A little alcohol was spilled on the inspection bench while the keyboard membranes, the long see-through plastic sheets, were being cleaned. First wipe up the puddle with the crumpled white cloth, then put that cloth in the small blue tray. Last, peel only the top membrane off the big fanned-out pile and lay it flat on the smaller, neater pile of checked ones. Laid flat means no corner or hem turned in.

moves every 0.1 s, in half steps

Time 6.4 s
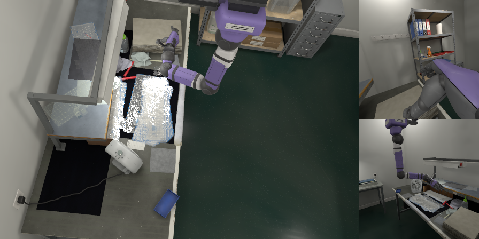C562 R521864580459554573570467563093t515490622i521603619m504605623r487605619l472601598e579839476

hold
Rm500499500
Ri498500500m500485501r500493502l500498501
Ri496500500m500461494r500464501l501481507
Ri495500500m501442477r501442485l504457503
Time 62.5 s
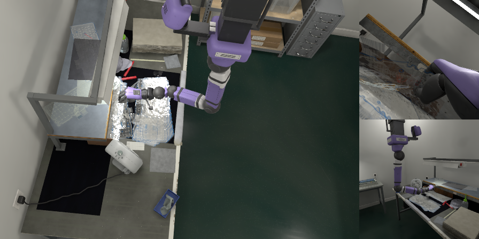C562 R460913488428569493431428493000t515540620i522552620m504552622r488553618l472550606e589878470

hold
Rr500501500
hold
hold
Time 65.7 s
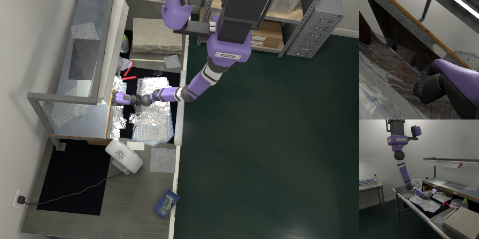C562 R441928490413550495451414489000t515540620i522552620m504553623r488560618l472550606e558876486

hold
Rr500501500
hold
hold
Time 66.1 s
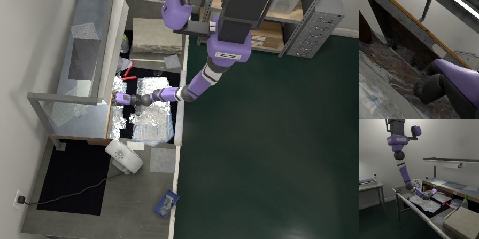C562 R441928490413550495451414488000t515540620i522552620m504553623r488561618l472550606e558876486

hold
R489504502500496497500r500501500
R478504503501490496500
R474502505499490494500
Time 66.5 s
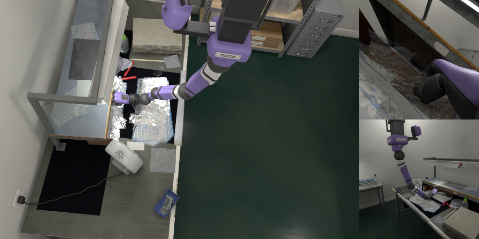C562 R438928491415552492450415486000t515540620i522552620m504553623r488562618l472550606e554875488

R482506504498492493500
R500512497497496490500r500501500
R508508499497502488500
R519512494496506485500
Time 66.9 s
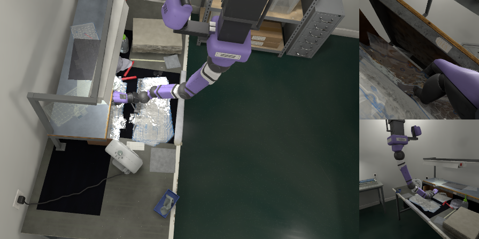C562 R438931490419558490443419487000t516540620i522552620m504553623r488562618l472550606e554875489

R520510497497508488500
R509504502498506493500r500501500
hold
hold
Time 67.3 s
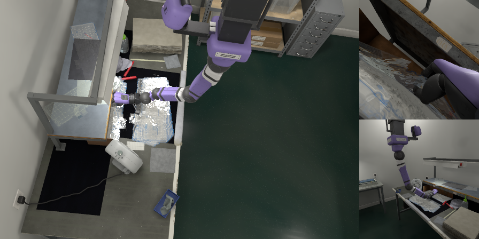C562 R440932491422562492439421490000t516540620i522551620m504552623r488563618l472550606e560877485

hold
hold
hold
hold
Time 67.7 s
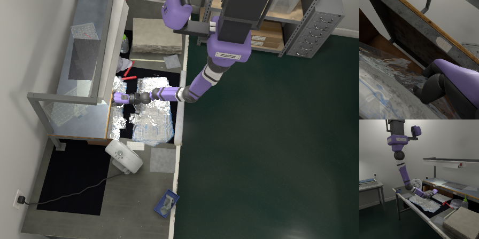C562 R440932491422561492439421490000t516540620i522551620m504552623r488563618l472550606e560877485

Rt501508497i499494498m500499499r500502501l500502500
Rt500498499i500505501m500508500r500506501l498509502
Rt500486501i500517503m500516500r500510501l499520502
Rt500482502i499518503m500520501r500509500l501524501
